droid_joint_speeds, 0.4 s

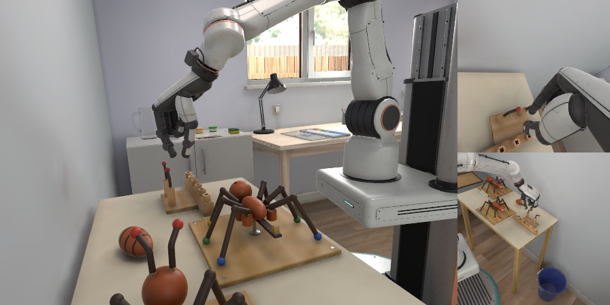R joints -16 5 109 -53 55 56, 624 69 857, -1 -1 -100, 84 -54 0, 5, tips 21 47 177, 22 86 178, 9 62 105, -14 57 94, -30 56 85. Torso joints 315. Base. Camera 582 763 992, -12 -97 -21, -99 13 -5

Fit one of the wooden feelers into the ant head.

[0.27, -0.04, 0.07, 0.62, -0.61, -0.92, 0.96, 0.000, 0.000, 0.000, 0.000, 0.000, 0.000, 0.000, 0.000, 0.000, 0.000, 0.000, 0.000, 0.000, 0.000, 0.000, 0.000, 0.000, 0.000, 0.000]
